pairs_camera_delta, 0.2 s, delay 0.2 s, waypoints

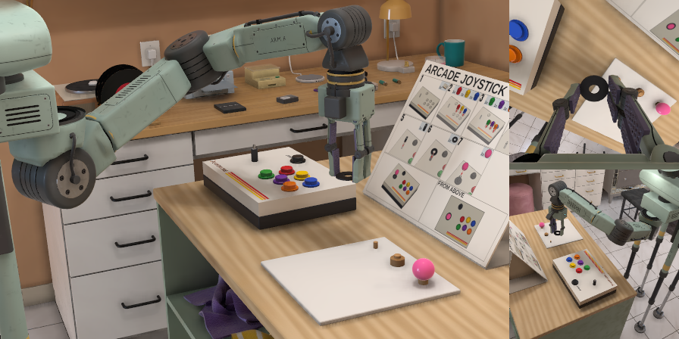R 164 -4 1488, 6 95 31, 80 14 -58, 41. Base. Camera 602, -5 -95 -31

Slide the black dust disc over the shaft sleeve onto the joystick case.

position x=-48 y=-26 z=+90 rotation rx=+0.1 ry=+0.6 rz=+1.0 grip=-9 | base forward=+0 left=+0 turn_left=+0.0
